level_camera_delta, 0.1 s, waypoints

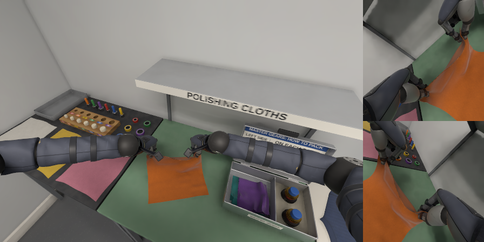R 66 591 417, 0 100 1, -40 -1 92, 0, tips 15 41 125, 22 51 126, 6 48 126, -10 43 56, -22 42 51. L -135 591 414, -7 100 4, -35 1 -94, 0, tips 17 -44 125, 24 -51 126, 6 -46 125, -10 -43 56, -22 -41 51. Head 0 43. Camera 721, 0 68 73, 100 0 0

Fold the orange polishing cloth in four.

R499532532503502502501t503531485i498483492m498486491r500500500l501499501 L500532532503502499501t502467485i495516492m498513492r499500500l501501501 E499499
